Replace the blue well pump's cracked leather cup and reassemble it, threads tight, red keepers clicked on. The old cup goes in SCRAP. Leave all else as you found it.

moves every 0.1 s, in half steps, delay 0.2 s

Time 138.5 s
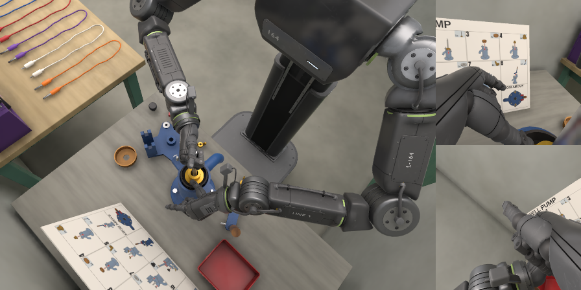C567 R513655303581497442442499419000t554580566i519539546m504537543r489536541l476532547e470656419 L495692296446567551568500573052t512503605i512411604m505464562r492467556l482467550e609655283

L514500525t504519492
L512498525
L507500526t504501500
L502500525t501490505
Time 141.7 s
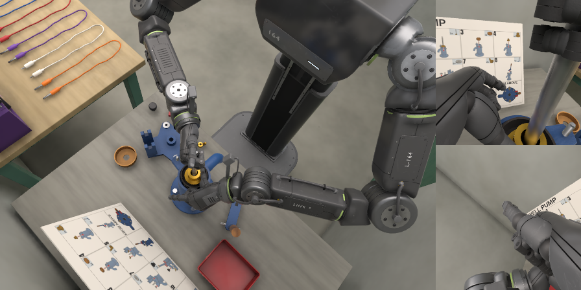C567 R513655304581497442442499419000t554580566i519539546m504537543r489536541l476532547e470656419 L496692304446567551569500572074t512524596i512411604m505464562r492467556l482467550e611659286

L534498427t499487507e530450461
L490498401
L442498418
L404496458
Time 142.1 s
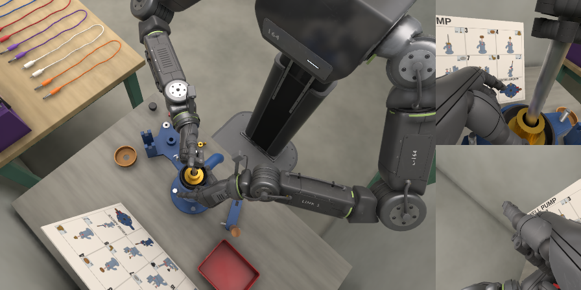C567 R513655303581497442442499418000t554580566i519539546m504537543r489536541l476532547e470656419 L502692300446567551569500573063t513513602i512411604m505464562r492467556l482467550e616654283

L413496506
L462494542
L508496546
L531496530
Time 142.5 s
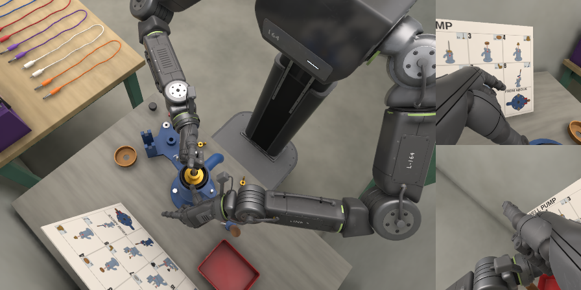C567 R512655303581497442442499419000t554580566i519539546m504537543r489536541l476532547e470656419 L489692293446567552569499572061t513511603i512411604m505464562r492467556l482467550e604653282

L530498512
L528500505
L522500504t498508498
Lt497510497
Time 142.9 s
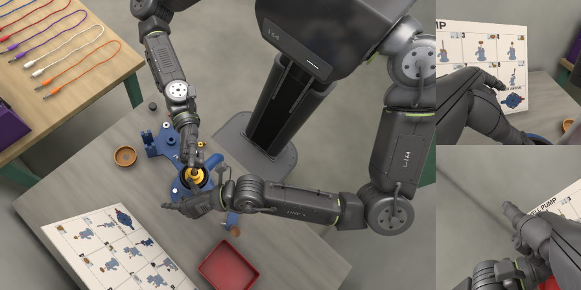C567 R513655303581497442442499419000t554580566i519539546m504537543r489536541l476532547e470656419 L493692297446567551569500573053t515504605i512411604m505464562r492467556l482467550e608655283

L511500506t497513496
Lt496516495
Lt497518494
Lt497519493
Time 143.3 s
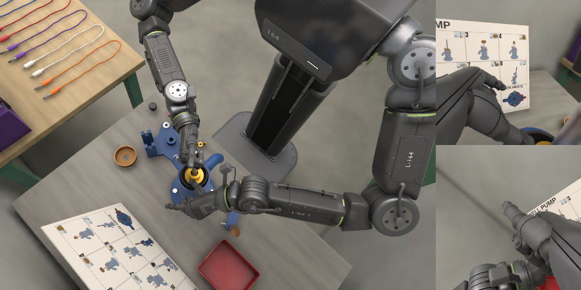C567 R513655303581497442442499419000t554580566i519539546m504537543r489536541l476532547e470656419 L495692296446567551568500573050t514501606i512411604m505464562r492467556l482467550e609655283

L504500511t498520493
L509500516t500520492
L512500521t504517493
L512498523t505507496
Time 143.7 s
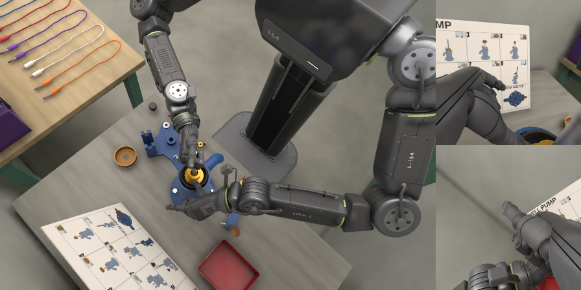C567 R513655303581498442442499419000t554580566i519539546m504537543r489536541l476532547e470656419 L495692296446567551569500573062t507512602i512411604m505464562r492467556l482467550e610655283

L510498522t504499501
L506500523t501490505
L499498526t500488506
L491498525t500489505e485506503
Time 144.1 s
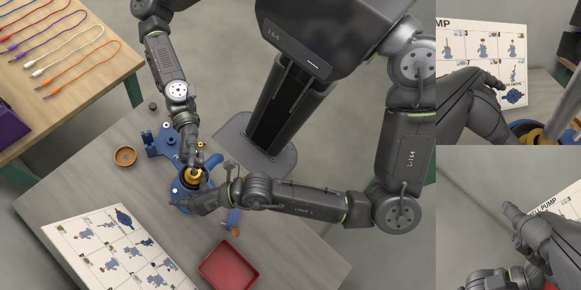C567 R513655303581497442442499418000t554580566i519539546m504537543r489536541l476532547e470656419 L497692300446567551569500573072t512523598i512411604m505464562r492467556l482467550e611656284

L489498524t502489505
L504498535t504488505
L525498541t506486505
L544498504t506486505
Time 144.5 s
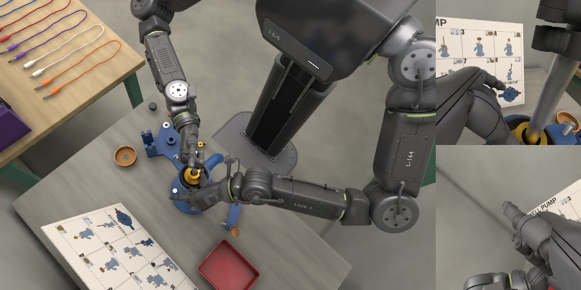C567 R513655303582498442442499418000t554580566i519539546m504537543r489536541l476532547e470656419 L497692303446567552569500572068t509518600i512411604m505464562r492467556l482467550e610657285

L548498452t505491503
L514498413t500502500
L467498404t498506498
L420498436e418474473
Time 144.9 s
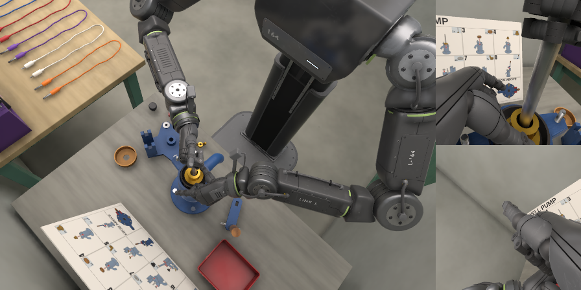C567 R513655304582497442442499418000t554580566i519539546m504537543r489536541l476532547e470656419 L502692302446567551569500573054t515504605i512411604m505464562r492467556l482467550e616655284

L400496482
L436496525
L487496548
L523496541
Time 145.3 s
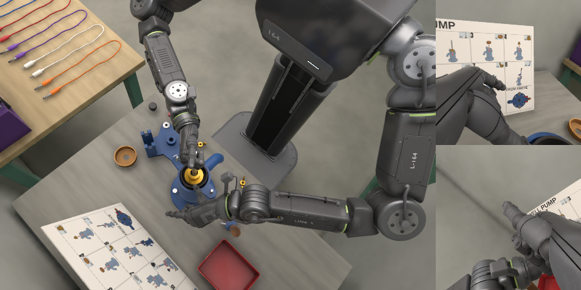C567 R513655303581498442442499419000t554580566i519539546m504537543r489536541l476532547e470656419 L491692292446567552569499572060t513510603i512411604m505464562r492467556l482467550e604652281

L533496520
L530498505
L526500505t500506499
L524500511t499509498
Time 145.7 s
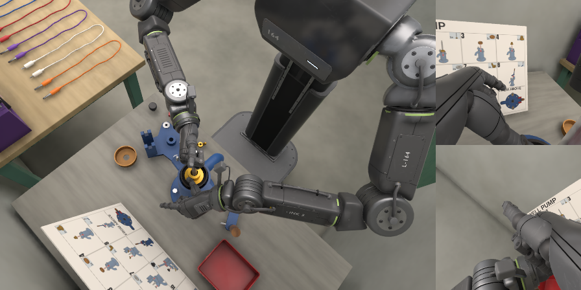C567 R513655303581497442442499419000t554580566i519539546m504537543r489536541l476532547e470656419 L492692297446567551569500573054t513504605i512411604m505464562r492467556l482467550e607655283

L523498517t499512497
L520498522t498516495
L517500530t498520494
L508502534t499525492
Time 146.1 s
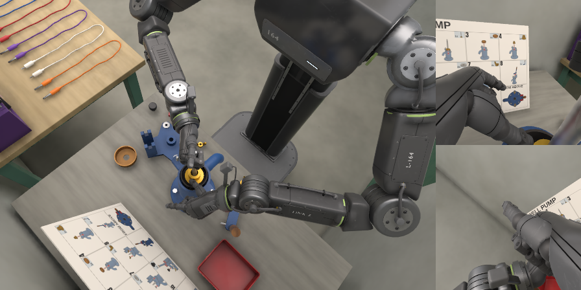C567 R513655303581497442442499419000t554580566i519539546m504537543r489536541l476532547e470656419 L496692297446567551568500573046t513497606i512411604m505464562r492467556l482467550e611655283

L501502537t500529491
L495502540t502534489
L492502541t505537488
L508504558t508539487
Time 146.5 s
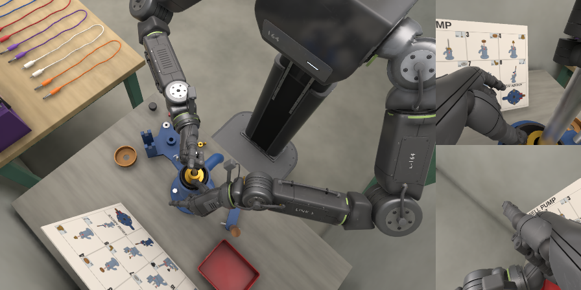C567 R513655303581498442442500419000t554580566i519539546m504537543r489536541l476532547e470656419 L497691299446567551568500573041t507491606i512411604m505464562r492467556l482467550e611656284

L530504567t513542486
L549504531t515546484e540500505
L550504485t524552483e541474485
L510500425t511508497e507454465
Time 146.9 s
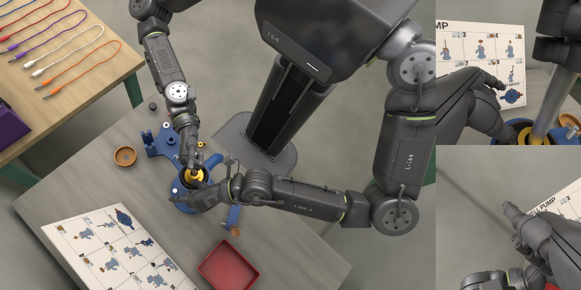C567 R513655303581498442442500419000t554580566i519539546m504537543r489536541l476532547e470656420 L499691303447568551569500572049t497500603i512411604m505464562r492467556l482467550e614658285

L465500402t499487507
L419500432t494484508
L400496478t495486506
Rl500500498 L436496525
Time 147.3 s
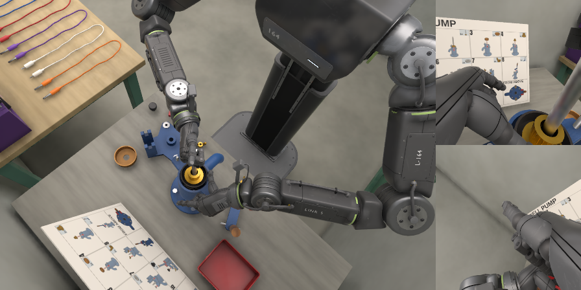C567 R513655304581497442442499419000t555580566i519539546m504537543r489536541l476532547e470657419 L499692294446567552569500572071t516521599i512411604m505464562r492467556l482467550e611651280

L487494550
L523496541
L533496520
L530500505
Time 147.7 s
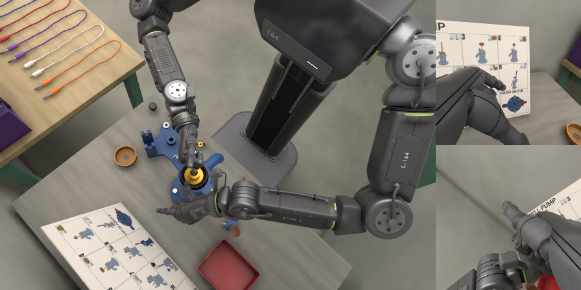C567 R512655304581497442442499419000t555580566i519539546m504537543r489536541l476532547e470656419 L490692296446567551569499573060t513511603i512411604m505464562r492467556l482467550e605655282

L528500505t499507498
L524498511t499510497
L523498517t498513496
L517500515t498517495
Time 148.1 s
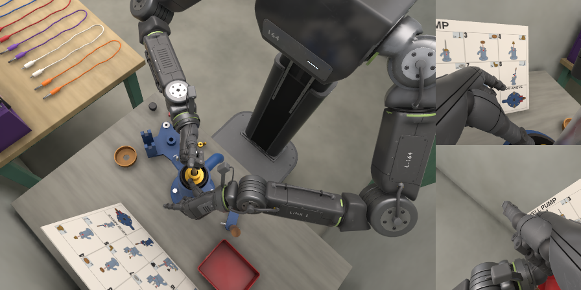C567 R513655303581497442442499419000t555580566i519539546m504537543r489536541l476532547e470656419 L494692297446567551568500573050t514500606i512411604m505464562r492467556l482467550e609655283

L512500514t497521494
Lt497525492
Lt498527491
Lt502527491
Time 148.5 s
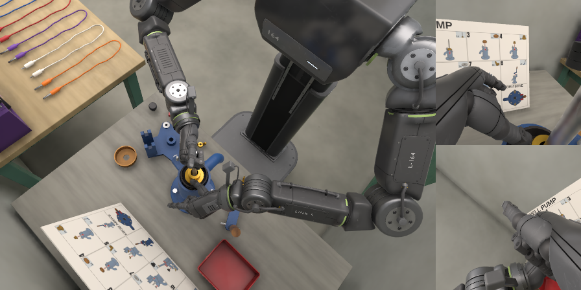C567 R513655303581497442442499419000t555580566i519539546m504537543r489536541l476532547e470656419 L496691297446567551568500573047t512497606i512411604m505464562r492467556l482467550e611655283

Lt505516493
Lt504504498
L501500504t503500500
L504498509t501495503
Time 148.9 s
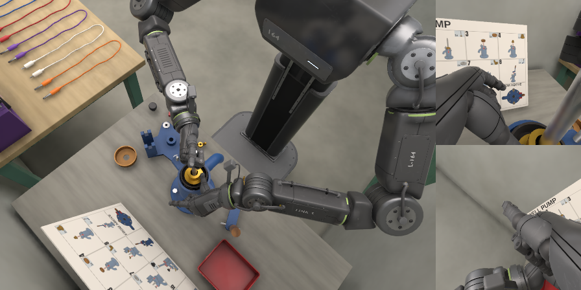C567 R513655304581497442442499419000t555580566i519539546m504537543r489536541l476532547e470656419 L497692298446567551569500573071t511522598i512411604m505464562r492467556l482467550e611655283

L505498517t500489505
L504498523t500488505
L497498526t500488505
L489500524t502488505
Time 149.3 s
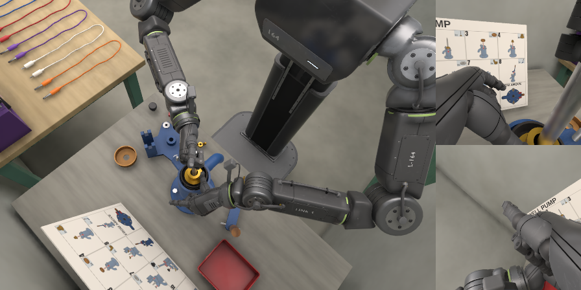C567 R513655303581498442442499419000t555580566i519539546m504537543r489536541l476532547e470656419 L497692299446567551569500573069t512519600i512411604m505464562r492467556l482467550e611656284

L487498526t504488505
L503500537t505487505e500512512
L525498543t507486505e520512514
L542498506t508485505e539492497
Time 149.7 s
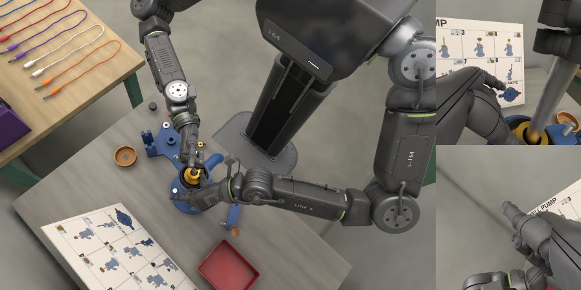C567 R513655303582498442442499418000t555580566i519539546m504537543r489536541l476532547e470656419 L497692303447567552569499572066t508516600i512411604m505464562r492467556l482467550e611657285

L545498453t506490503e543468477
L512498413t501502500e511452461
L469498405t498507498
L420498436t497508498
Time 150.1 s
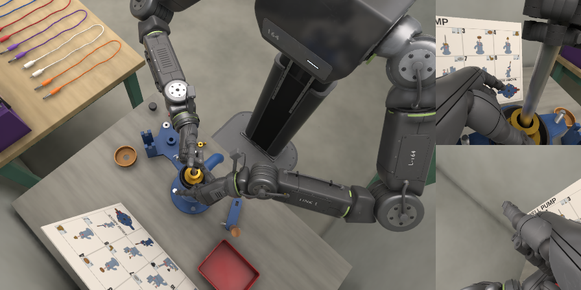C567 R512655304582497442442499418000t555580566i519539546m504537543r489536541l476532547e470657419 L502692302446567551569500573051t515502606i512411604m505464562r492467556l482467550e616654283

L402496482
L436496527t499503499
L487496548
L523496541
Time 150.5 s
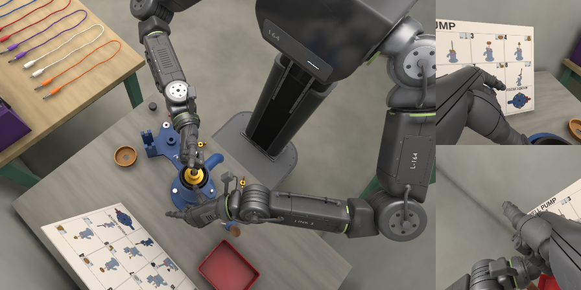C567 R513655303581498442442499419000t555580566i519539546m504537543r489536541l476532547e470656419 L491692292446567552569499572059t513510604i512411604m505464562r492467556l482467550e604652281

L531496520
L529498507
L526500505
L524500511t499509497
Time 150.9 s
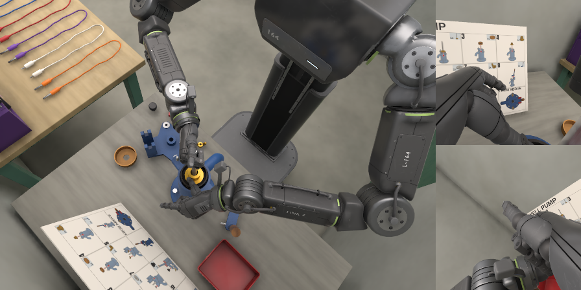C567 R513655303581497442442499419000t555580566i519539546m504537543r489536541l476532547e470656419 L492691297446567551569500573054t513504605i512411604m505464562r492467556l482467550e607655283

L523498517t498513496
L520498522t498516495
L515500529t498520494
L508502534t499524493
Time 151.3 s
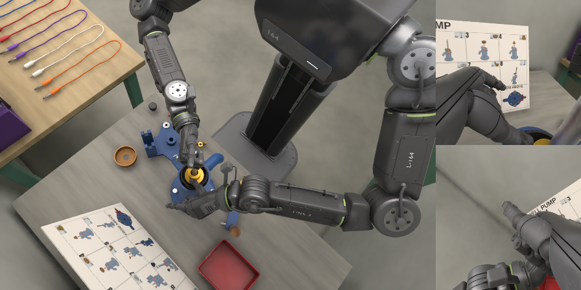C567 R513655303581497442442499419000t555580566i519539546m504537543r489536541l476532547e470656419 L496691297446567551568500573047t513497606i512411604m505464562r492467556l482467550e611655283

L501502539t500528492
L495502540t502532490e486510508
L492502543t505535489
L508504556t509538488
